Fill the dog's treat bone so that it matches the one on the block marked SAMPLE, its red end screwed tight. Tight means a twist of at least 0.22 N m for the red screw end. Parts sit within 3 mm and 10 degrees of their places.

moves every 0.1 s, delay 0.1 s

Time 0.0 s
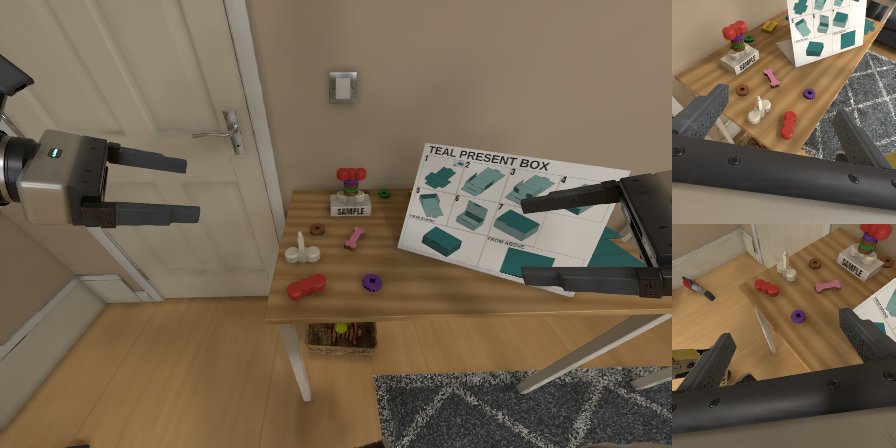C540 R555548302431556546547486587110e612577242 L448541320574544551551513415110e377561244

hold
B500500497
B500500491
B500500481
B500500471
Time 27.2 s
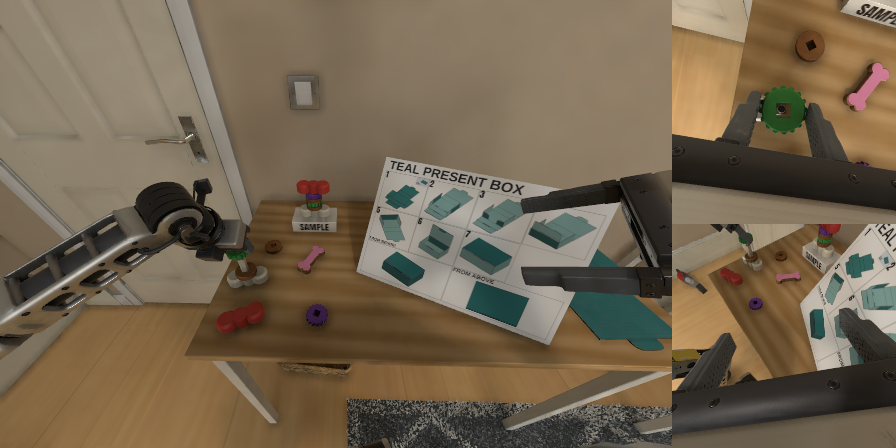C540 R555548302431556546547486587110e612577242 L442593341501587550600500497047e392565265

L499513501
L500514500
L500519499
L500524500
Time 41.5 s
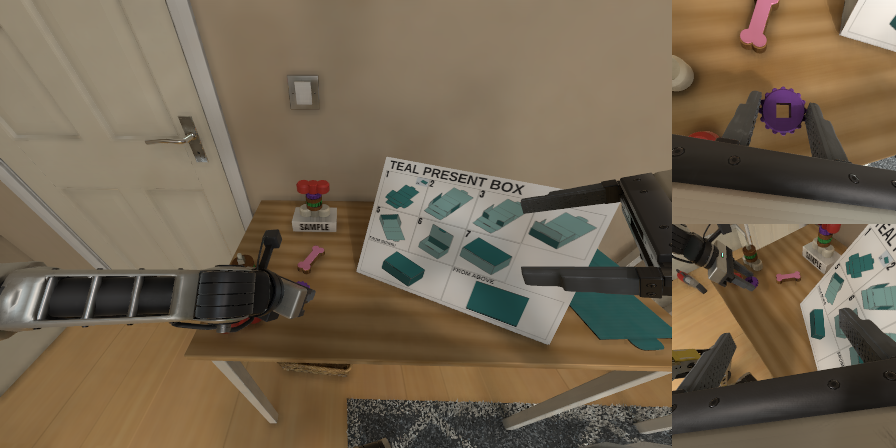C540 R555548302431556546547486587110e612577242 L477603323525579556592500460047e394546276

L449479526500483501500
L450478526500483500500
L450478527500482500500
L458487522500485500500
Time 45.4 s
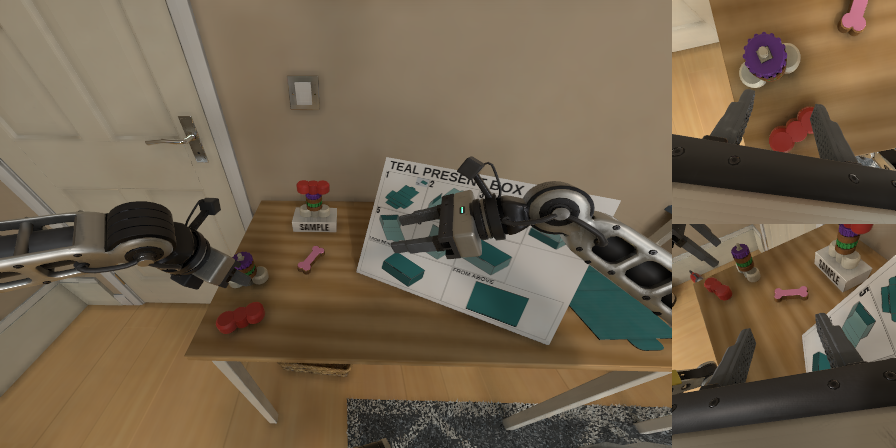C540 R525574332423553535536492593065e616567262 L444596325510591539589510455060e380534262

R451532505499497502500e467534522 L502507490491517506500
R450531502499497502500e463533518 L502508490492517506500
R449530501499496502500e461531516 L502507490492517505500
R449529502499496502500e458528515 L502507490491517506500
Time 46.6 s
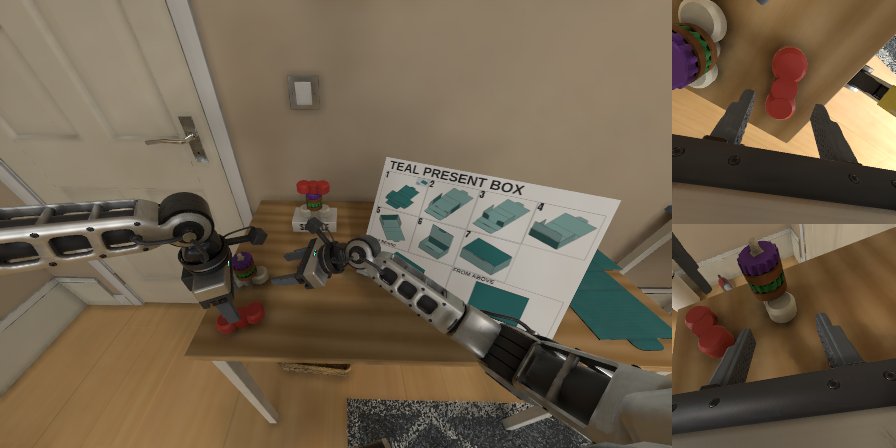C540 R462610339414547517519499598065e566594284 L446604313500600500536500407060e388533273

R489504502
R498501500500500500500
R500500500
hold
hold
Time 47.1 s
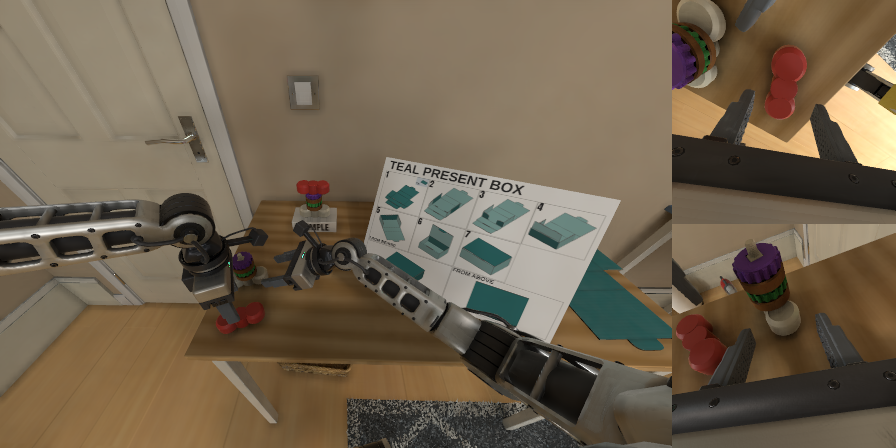C540 R457612340413547516519500598065e560595285 L446604313500600500536500407060e389532273

hold
hold
R500500501
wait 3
R494504501 L501517501500499500500
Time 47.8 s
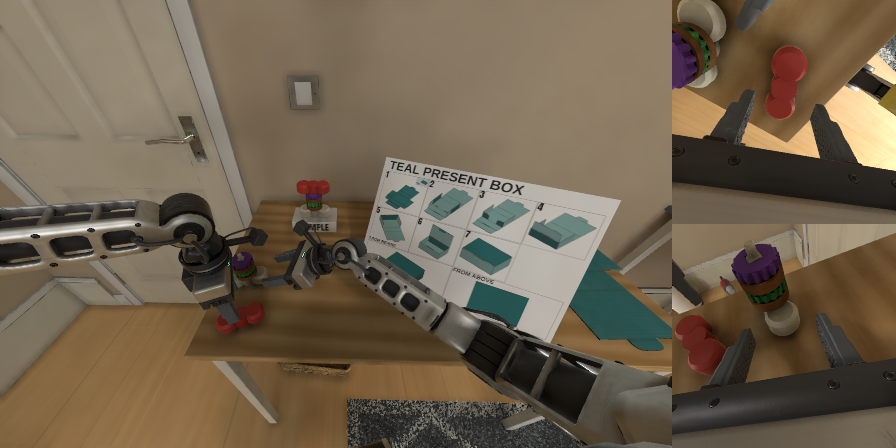C540 R457612340413547517519500598065e560595285 L446604313500600500536500407060e389532273

R487509502 L501534501500498500500
R483511502 L501537500
R483510502 L501528500e505511504
R484510501 L500516500
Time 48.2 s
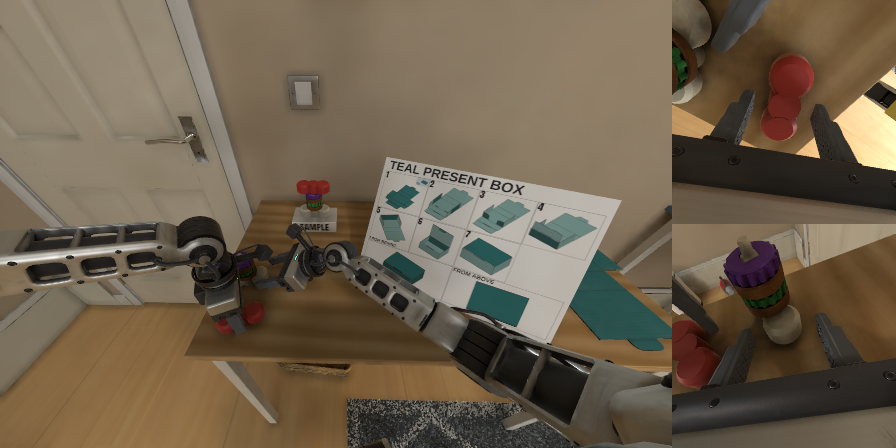C540 R452615341413547516519500598065e556595286 L447616313500600500538500408060e390538274

R486510502
R491506501 L500500500
hold
hold
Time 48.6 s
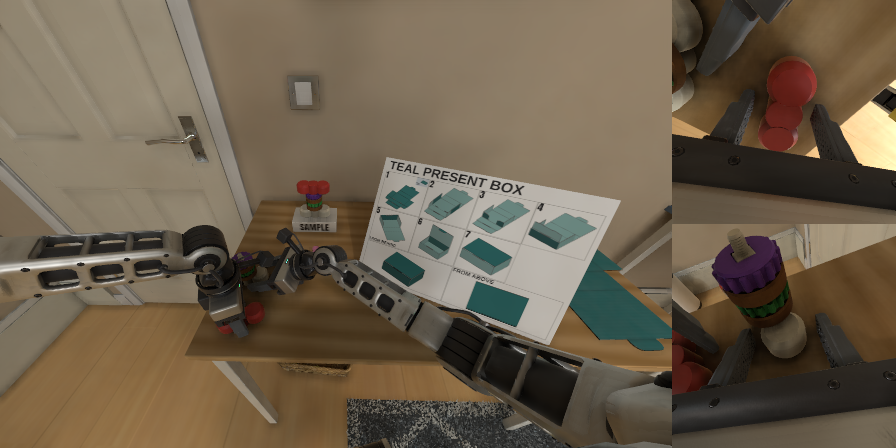C540 R447618342413547516519500598065e550594286 L447619313500600500538500408060e391539275

hold
R500501500500500500460 L500500500500500500460
R500501500500500500460 L500500500500500500460
R500500500500500500460 L500500500500500500460
R500500500500500500490
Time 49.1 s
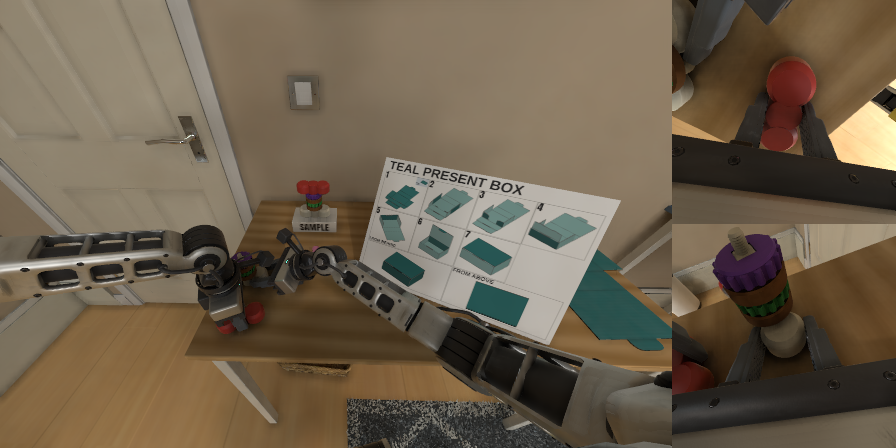C540 R447619342413547517519500598041e550594286 L447619313500600500538500407033e391539275

R500500500500500500490
R500500500500500500490
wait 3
L500498500
L500494500
L497476501
L494459503500499500500
L492451511499498500500
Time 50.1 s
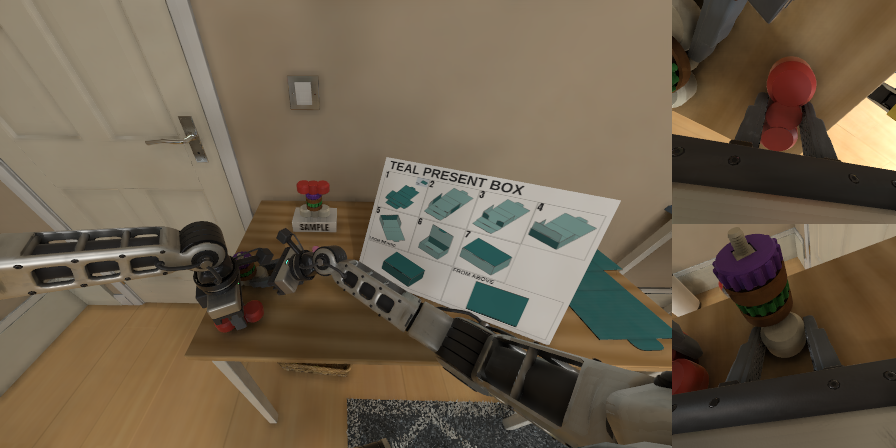C540 R447619342413547517519500598041e550594286 L446615313500600501538501407033e390537274

L492453522499498500500
L496457533500497500500
L501463537500497500500
L502478525
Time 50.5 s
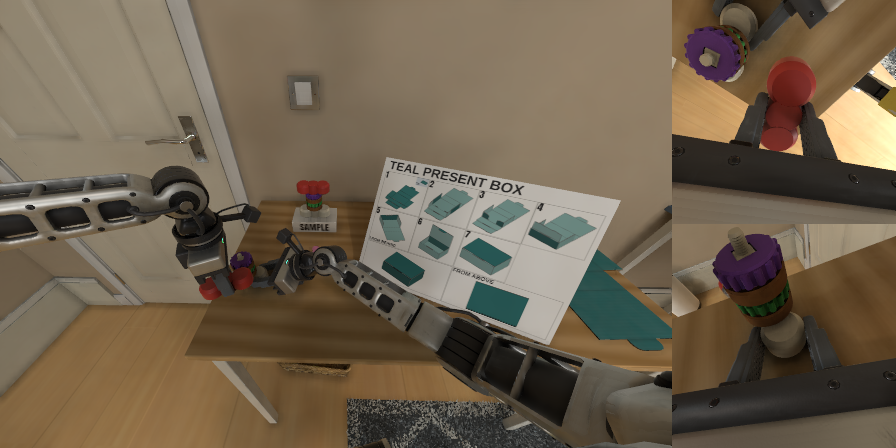C540 R447619342413547517519500598041e550594286 L443595322500600500541500409033e390529274

L501492509
hold
hold
hold
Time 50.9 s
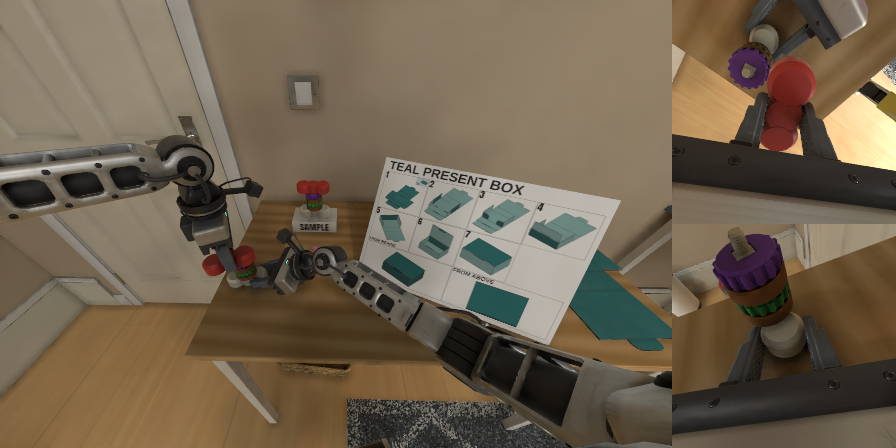C540 R447619342413547517519500598041e550594286 L444589328500600500542500409033e394527277

L497502518
L494504533500501500500
L495509531500502500500
L497512520
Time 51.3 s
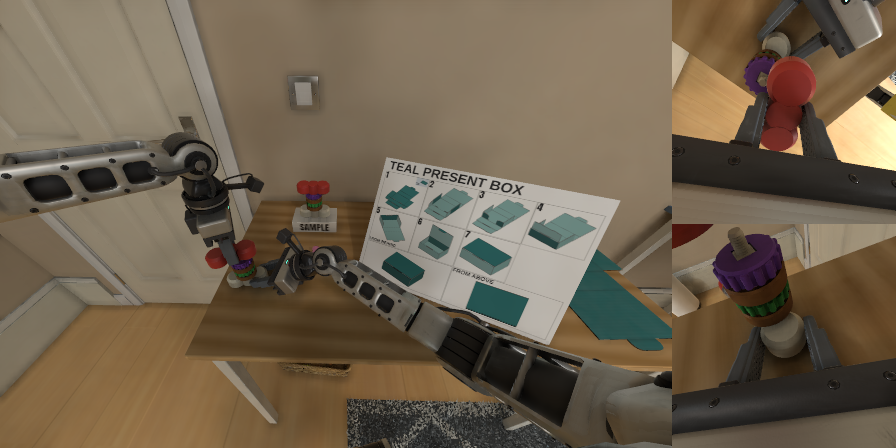C540 R447619342413547517519500598041e550594286 L443590335500600499542499409033e397528280

L498512510
L499510503
L500505500
hold
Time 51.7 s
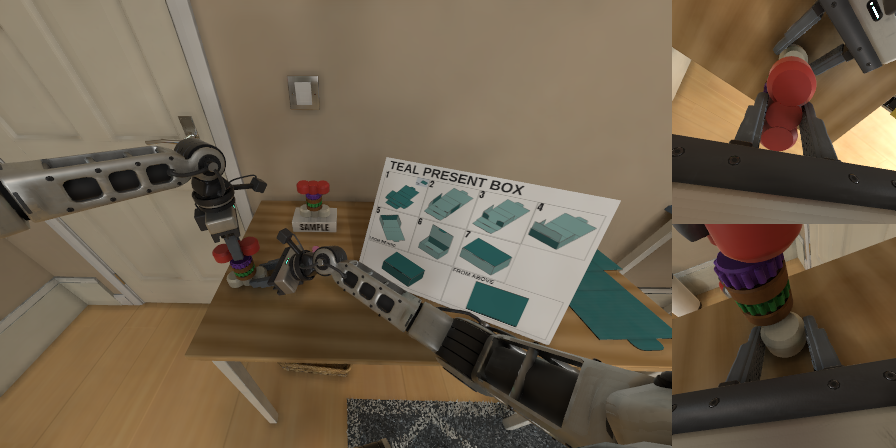C540 R447619342413546517519500598041e550594286 L442594340501600500541499409033e400530283

hold
L499504500501523500500e499498499
L499504500501546500500
L499504500501556501500
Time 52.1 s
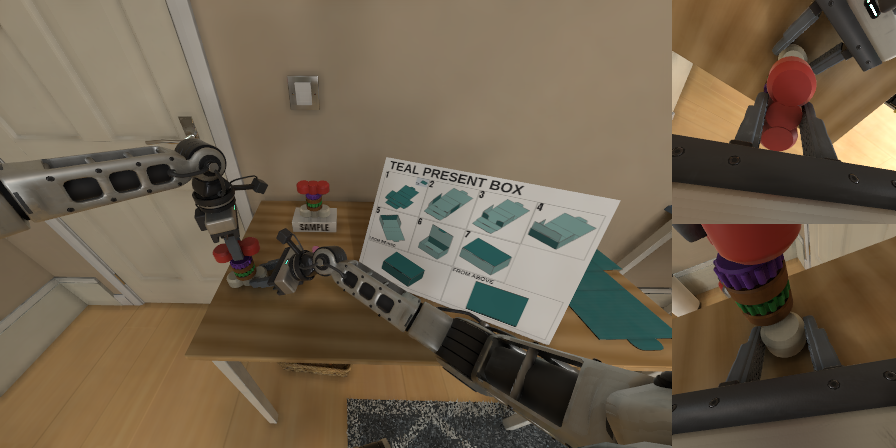C540 R447618342413547517519500598041e550594287 L442594341501600500530500404033e400530283

L499504501500556501500
L499504501500556501500
L499504501500557500500
L499504500501557500500
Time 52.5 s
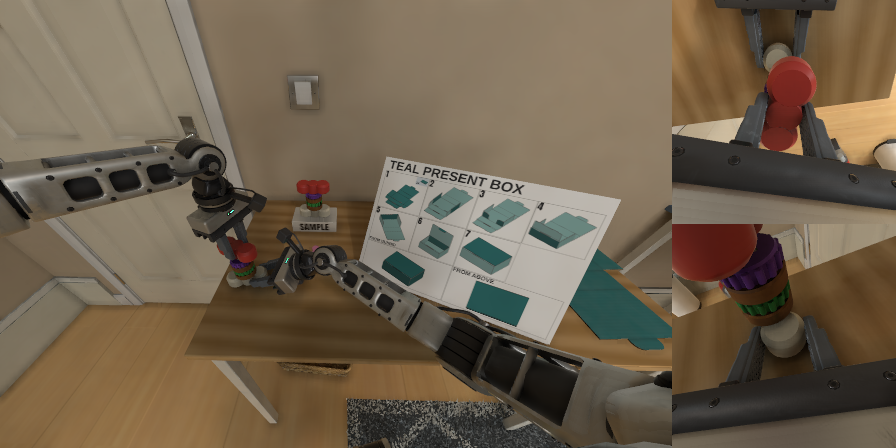C540 R447618342413547517519500598041e550594287 L442594341500600500451500413033e400530283

L499504500501556500500
L499504500500556501500
L499504500500557501500
L499504500500557501500e501500501
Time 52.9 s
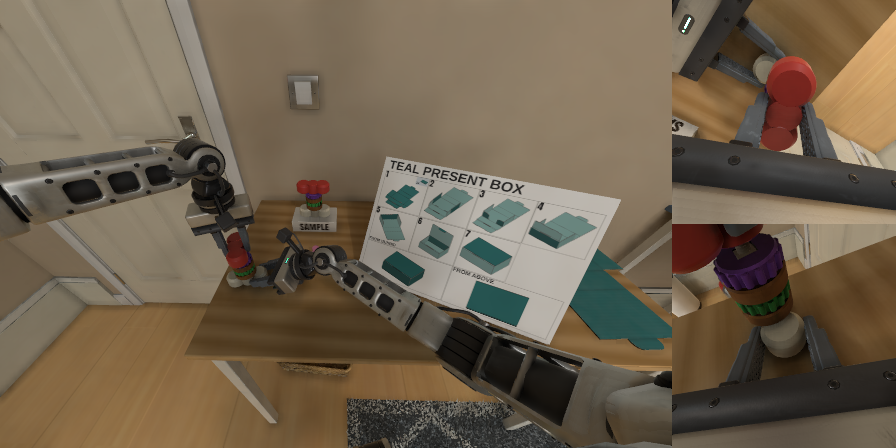C540 R447618342413547517519500598041e550594287 L442594341501600500403501476033e399531282

L499504500500553501500e501500501
L499504500500534501500e501500501
Re499503499
L499503500500503501500
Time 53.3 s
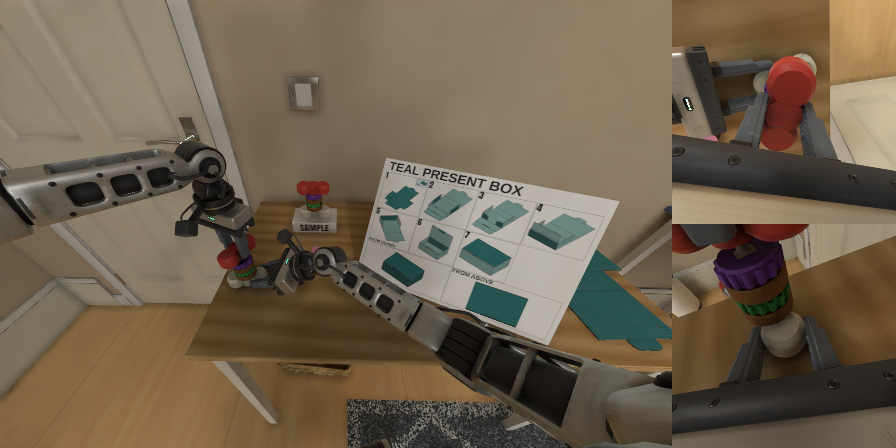C540 R447619342413547517519500598041e550594286 L442595341501600500410501543033e399532283

hold
hold
L499504500500500501540
L499504500500500501540
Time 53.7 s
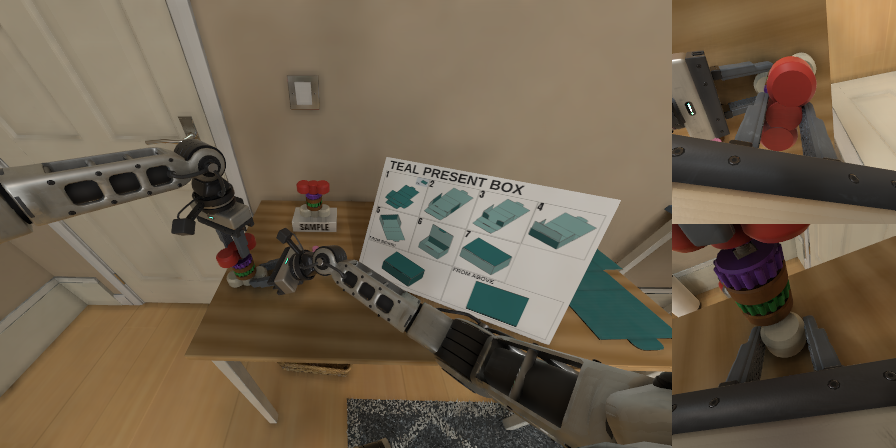C540 R447618342413547517519500598041e550595286 L442595341501600500411501546033e399532282

L499504500500500501540
L500500500500500500540
L501499500500500500537
hold
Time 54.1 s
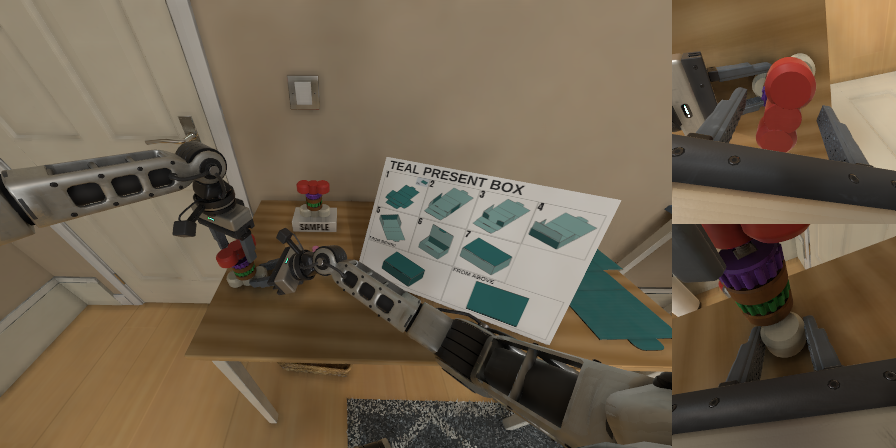C540 R447618342413547517519500598041e550595286 L442596341500600500411500546090e400532282

hold
hold
L488499500
L475498499500499500500
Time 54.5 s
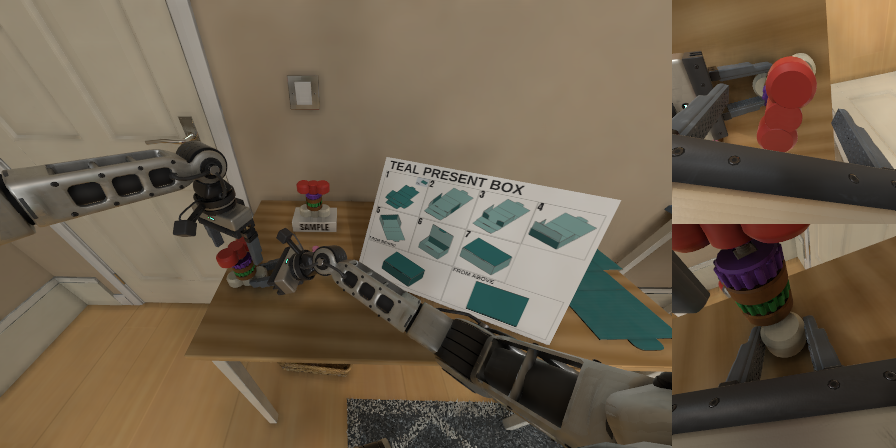C540 R447618342413547517519500598041e550595286 L442596341500600500411500546110e400532283

L464499492500493500500
L460500486500488500500
L459500494500485500500
L463501509500485500500
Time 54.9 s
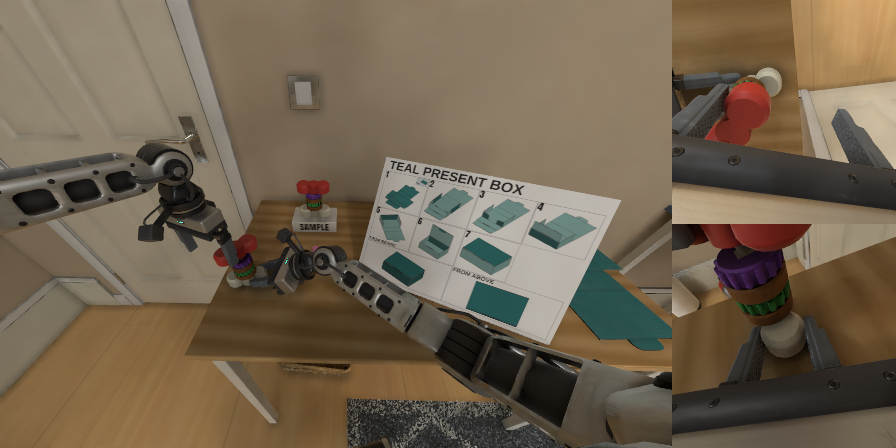C540 R447618342413547517519500598041e550595286 L427595337500600500406500535110e392532276

L477501523500484500500
L494501529500485501500
L513500526500485501500
L527500517500485500500e523499519
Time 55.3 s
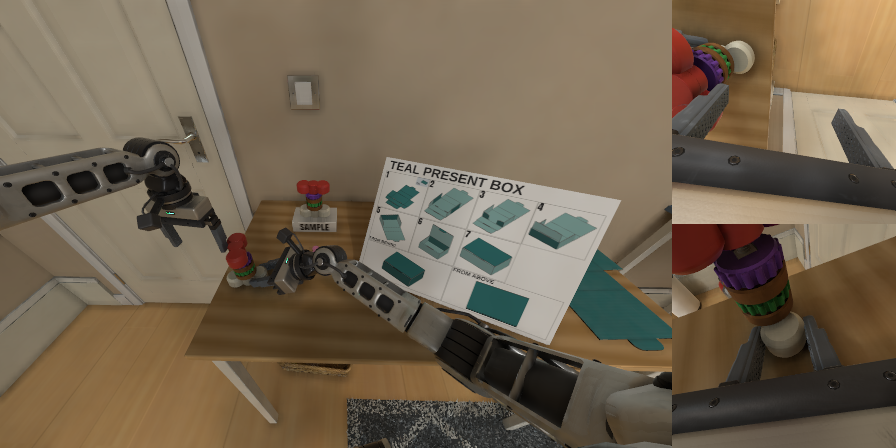C540 R447618342413547517519500598041e550595286 L419595347500600500401500513109e394533278

L536500501501484500500e513495509
L537501485501484500500
L529501468500485500500
L516500458500485500500
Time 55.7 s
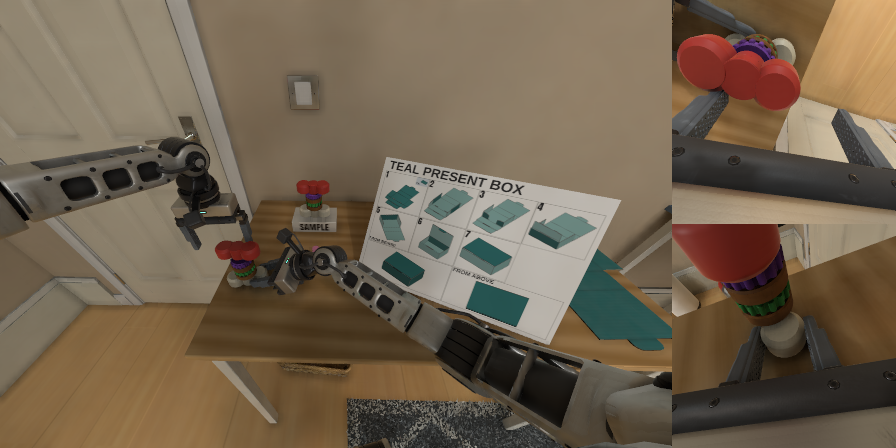C540 R447618342413547517519499598041e550595286 L433596345500600501401500490109e399532282

L498501455500485499500
L482501460499485499500
L470501474499484499500
L465500490499484500500
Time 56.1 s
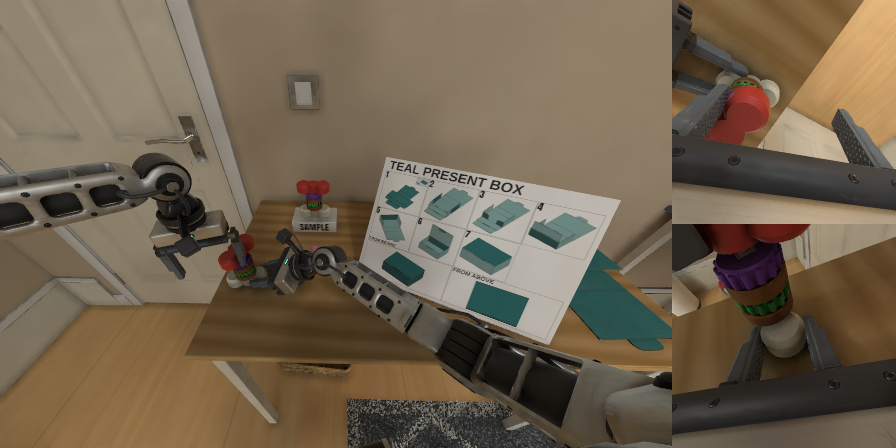C540 R447618341413547517519499598041e550595286 L431596328500600501405501468110e388531272

L469500508499485500500
L480501522499485500500
L498501530500485500500
L516500530500485500500
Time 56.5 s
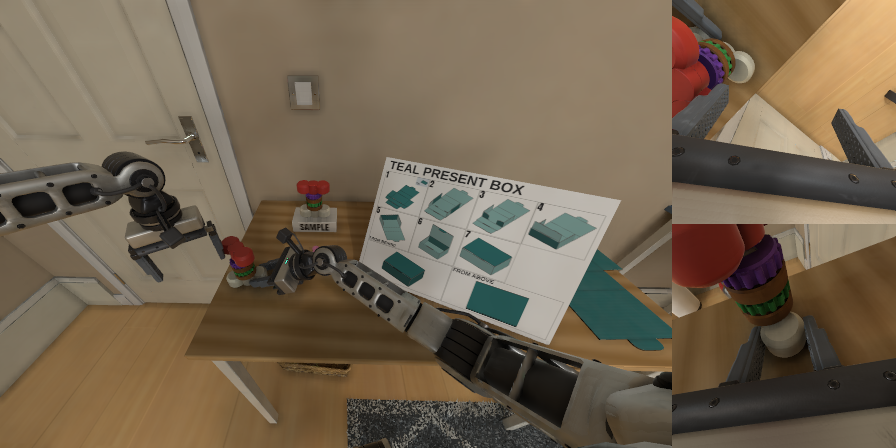C540 R447618342413547517519500598041e550595286 L420596332500600500415500447109e385531269

L532500520500485500500
L541500506501484500500
L542500487501484500500e509496508
L536500472500485500500e500493500
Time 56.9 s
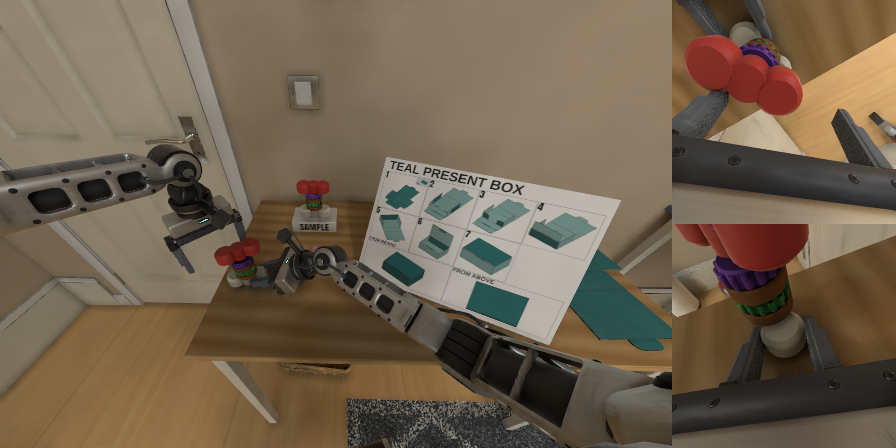C540 R447618342413547517519500598041e550595286 L434596338500600500430500429109e394532278

L522501461500485500500
L505501458500485500500
L487501464500485499500
L475501475499485499500
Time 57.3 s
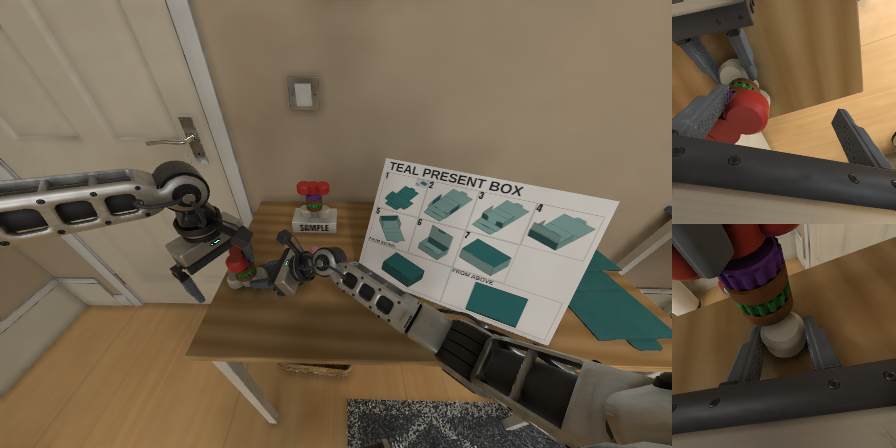C540 R447619341413547517518499598041e550595286 L441597322500600501447501415110e390530274

L470501493499484500500
L473500511499484500500
L484501526499484500500
L500501535500485500500
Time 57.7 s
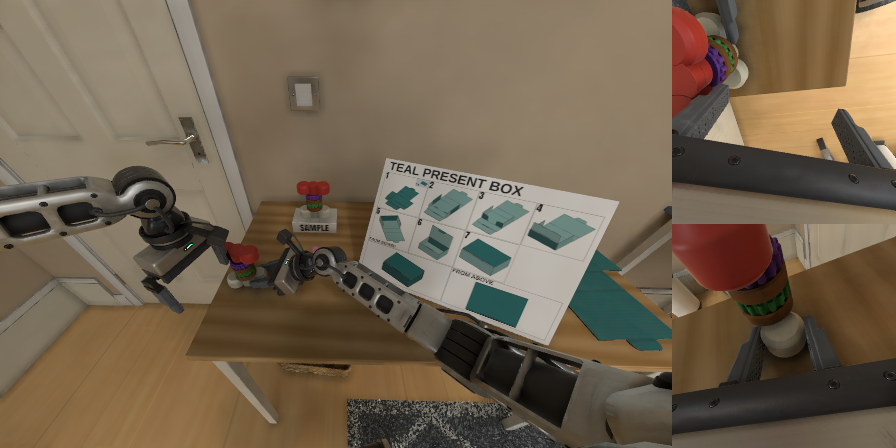C540 R447619342413547517519500598041e550595286 L429597322501600500468500405109e383531267

L519500534500485501500
L533500526500485501500
L543500511501485500500
L545500495501485500500e520495516
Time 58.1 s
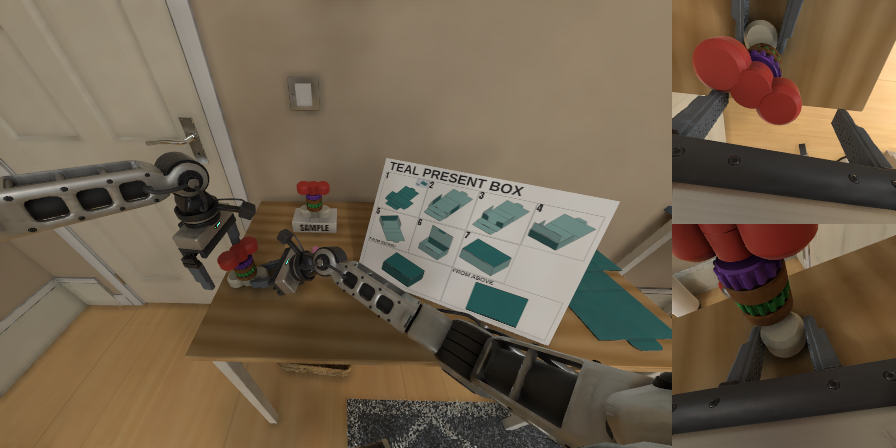C540 R447619342413547517519500598041e550595286 L439598334500600499490499401109e393532277

L538500478501485500500e509495507
L525500467500485500500e498496498
L507501464500485499500
L491501468500484499500
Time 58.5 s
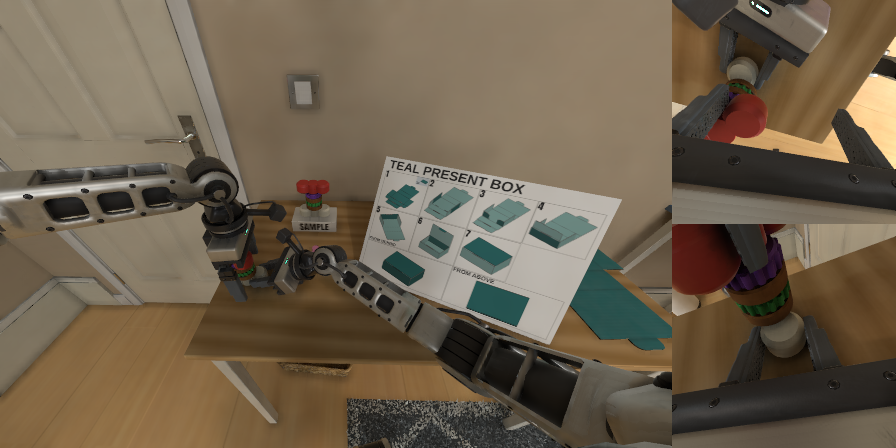C540 R447618341413547517519499598041e550594286 L452596324500600500512500401110e397529281

L477501481500484500500
L470501497499485500500
L473501516499485500500
L482500531500484500500
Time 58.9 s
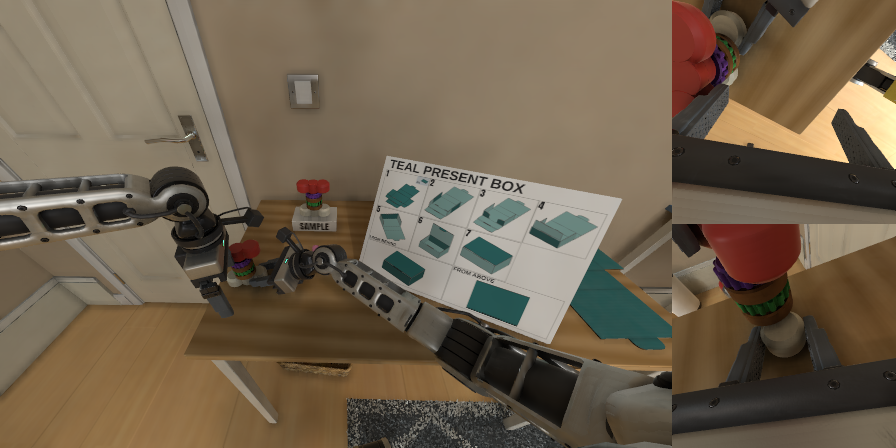C540 R447618342413547517519500598041e550595286 L443597319500600500534500406109e389529273

L499500540500484500500
L511500541500484500500
L509500536500483500500
L499500529501483500500
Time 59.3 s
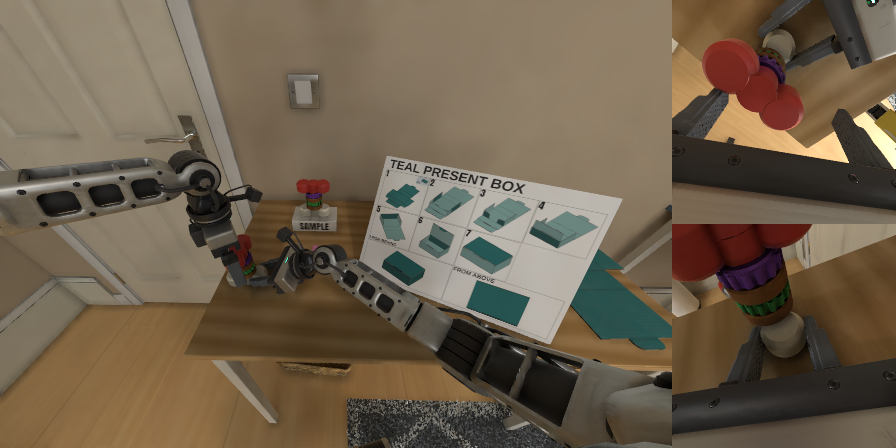C540 R447618342413547517519500598041e550595286 L443597335500600500555499417110e395530279

L495500516501489500500
hold
hold
L500500500
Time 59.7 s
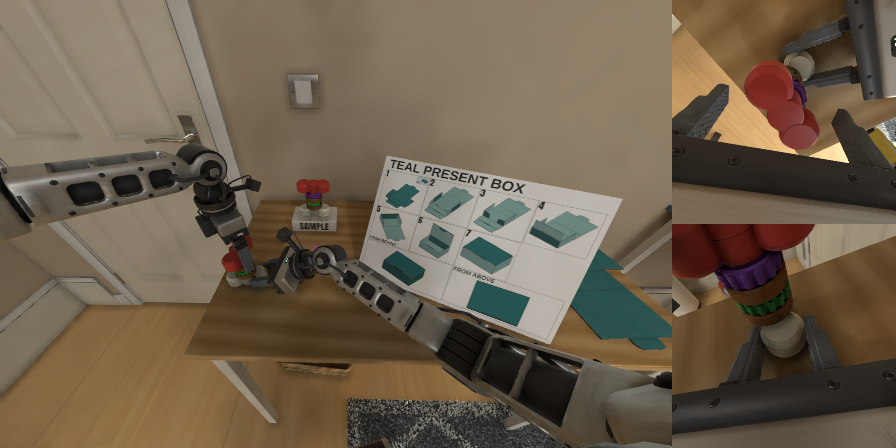C540 R447618342413547517519500598041e550595286 L442597340501600500566500425110e400531283

hold
hold
L500500500500483500500
L500500500500466500500
L500500500500459500500
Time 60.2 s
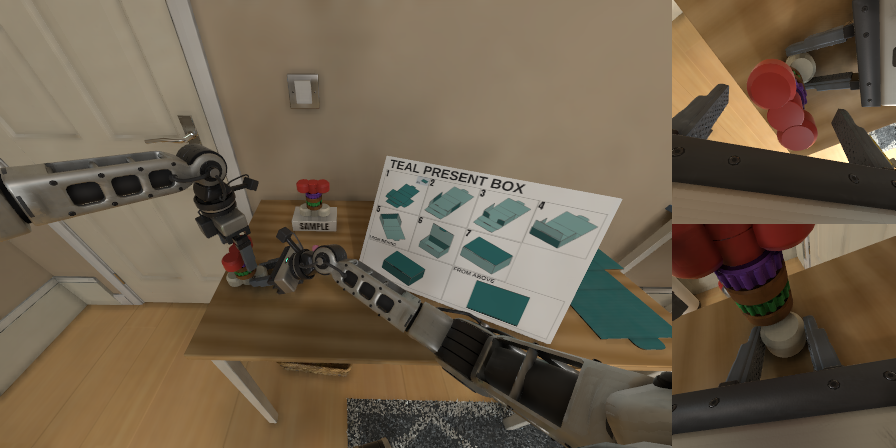C540 R447618342413547517519500598041e550595286 L442597341500600500577500436110e400531282

L500500500500462500500e501496501
L500500500500476500500
L501500500500491500500
hold
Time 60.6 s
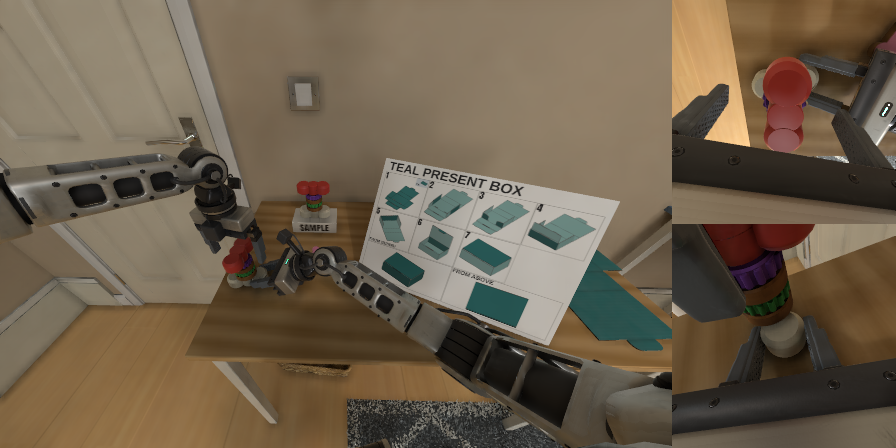C540 R447619342413547517519500598041e550595286 L442598341500600500597500475110e400531283

hold
L500499500500500500460
L500499500500500500460
L500500500500500500460
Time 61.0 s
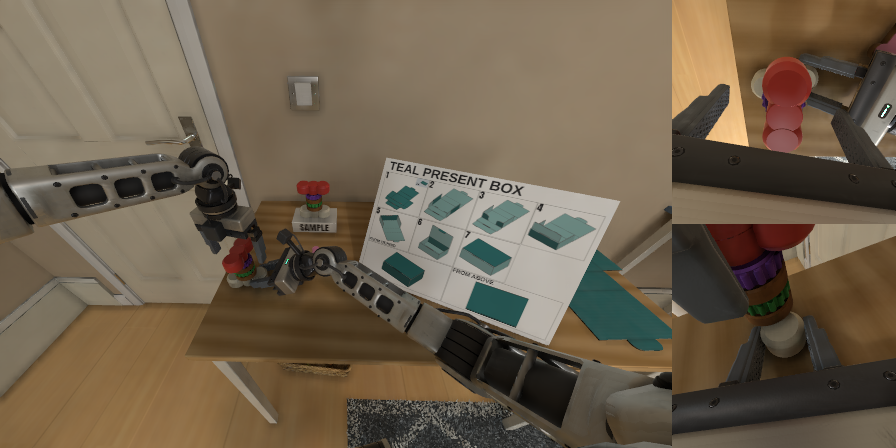C540 R447619342413547517519500598041e550595286 L442598341500600500597500476093e400531283

L500500500500500500460
L500500500500500500460
L500500500500500500460
hold
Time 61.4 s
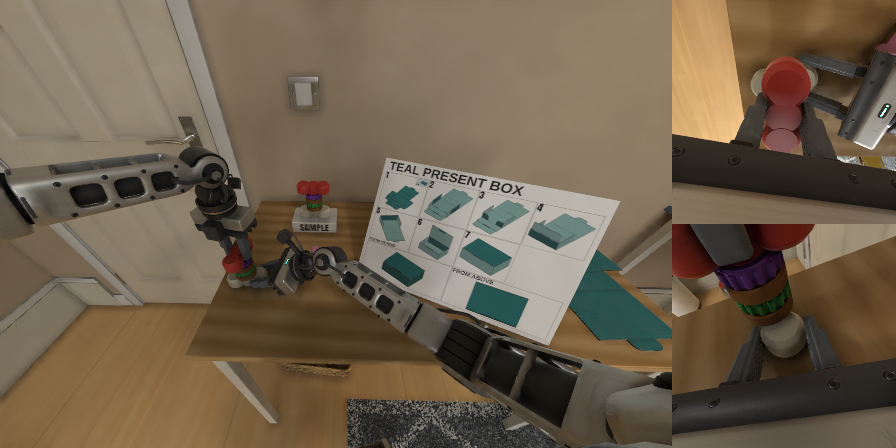C540 R447619342413547517519500598041e550595286 L442598341500600500597500476033e400531283

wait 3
L499500500500522500500
L499500500500543500500
L499500500500552501500
L499500500500552501500
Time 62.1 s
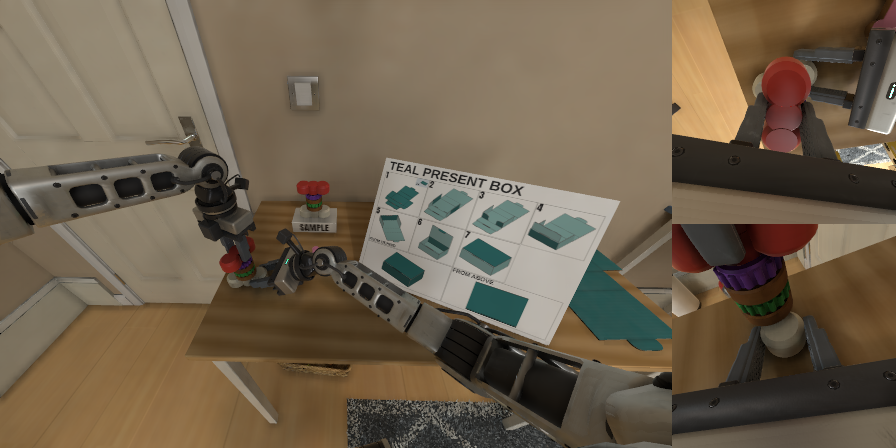C540 R447619342413547517519500598041e550595286 L442598341501600500585499448033e400531283

L500500500500552501500
L499500500500550501500
L499500500501539500500
L499500501501526500500
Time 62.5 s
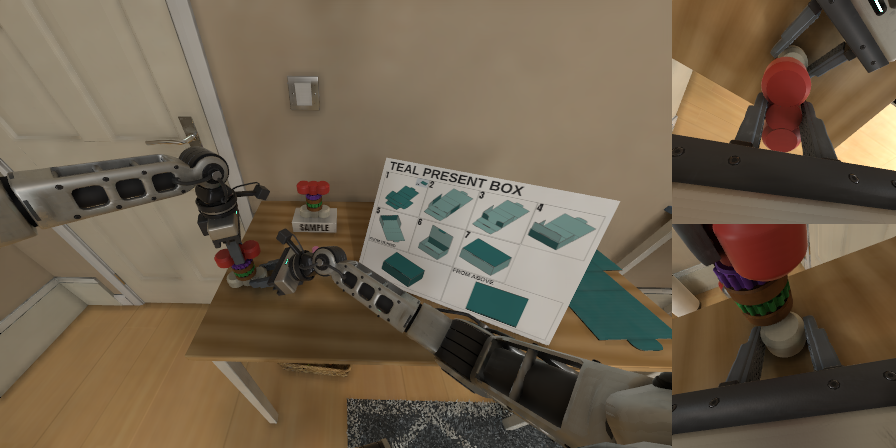C540 R447619342413547517519500598041e550595286 L442598340500600500527500404033e400532283

L500500501500517500500
L500500501500513501500
L500500500500508501500
L500500500501504500500
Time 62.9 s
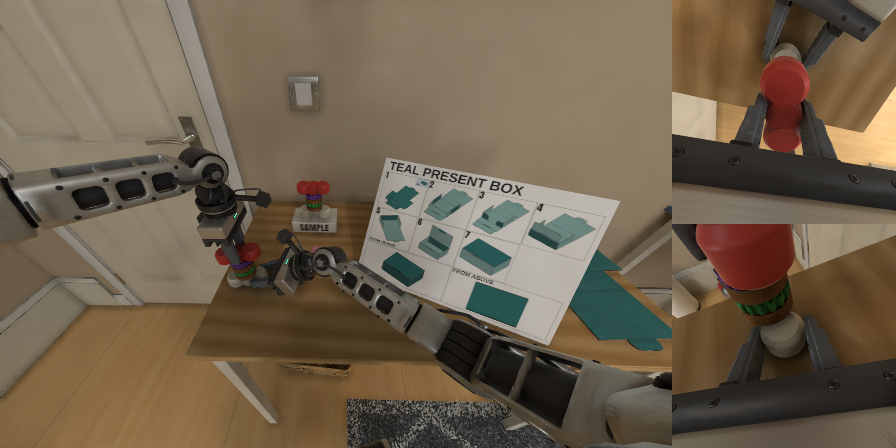C540 R447619342413547517520500598041e550595286 L442598341500600500498500400033e400533283

hold
L500500500500502500500
hold
hold
R501500499500498500524 L500500500500501500527
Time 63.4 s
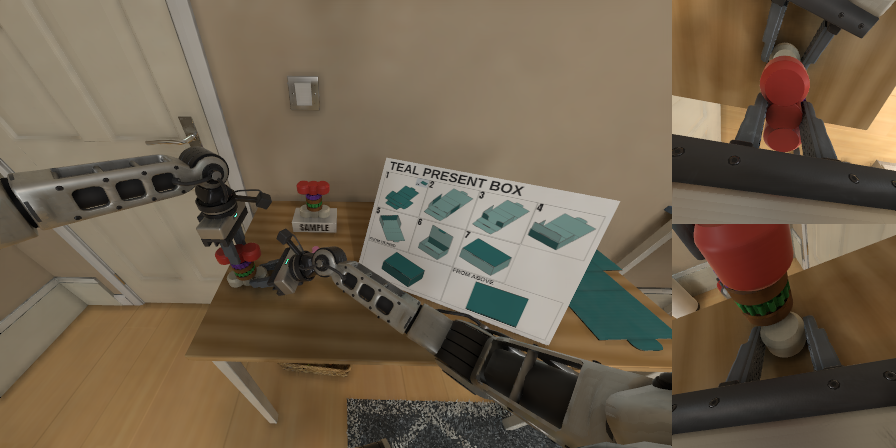C540 R447619342413547518520500598041e550595286 L442598341500600500496500400033e400533283

hold
hold
hold
hold
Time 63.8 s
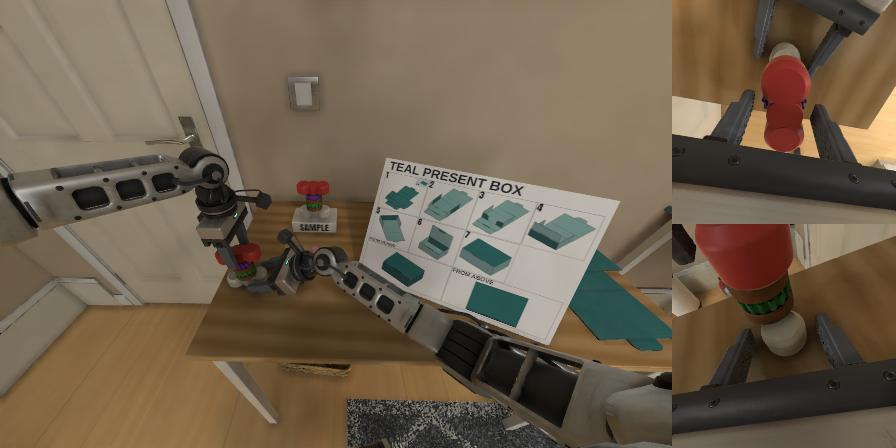C540 R447619342413547516518500598065e550595286 L442598341500600500495500400060e400533283

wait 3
R502499500 L500497500
R516494497 L500482499
R532488494 L500465498
R543487492 L500454491e493474492
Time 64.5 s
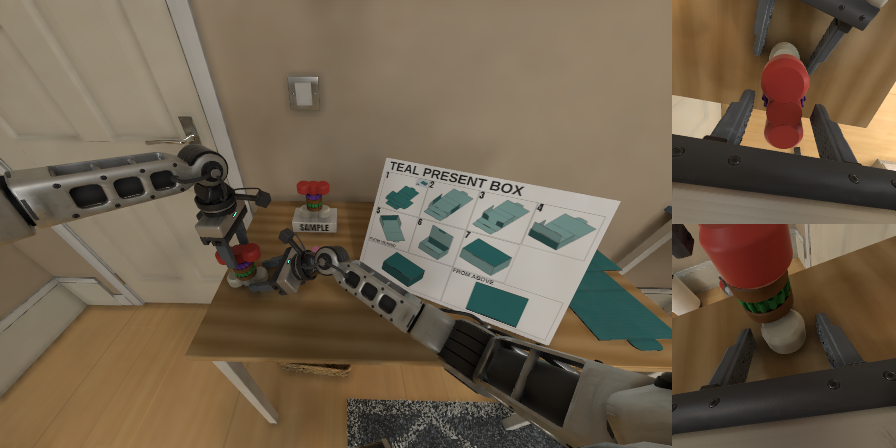C540 R450618341413547516518500598065e553595285 L442595340500600500495500400060e400531282

R546488491 L500452482
R549490491 L500452477
R546490491 L501455478
R529494494 L501472486
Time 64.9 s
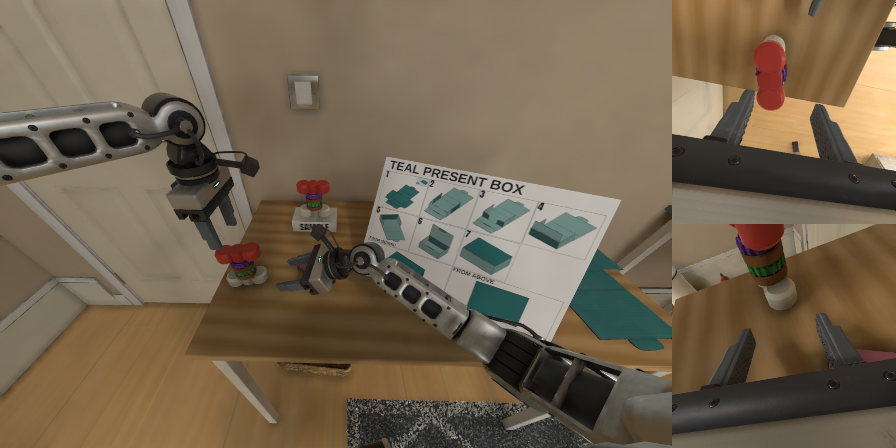C540 R469612338413547517519500598065e571595281 L442575334500600501495501400060e396520278

R510498498 L500490495
hold
hold
hold
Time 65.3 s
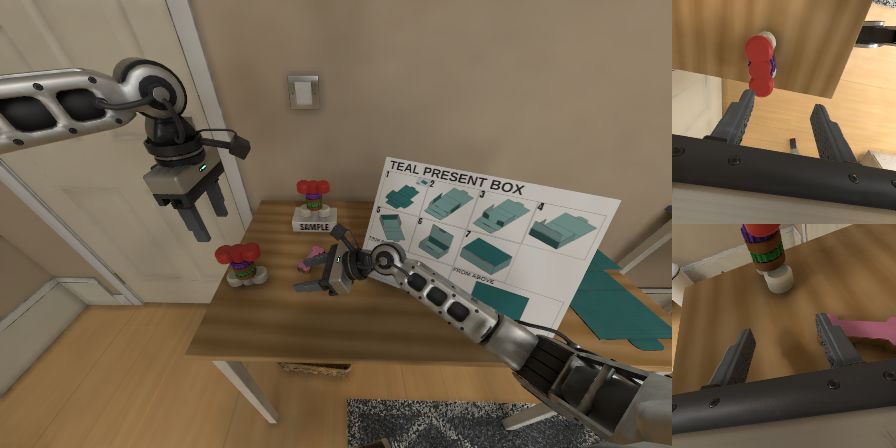C540 R476611336413547516518500598065e577594279 L442567330500600500495500400060e395517276

hold
R500500500
hold
hold
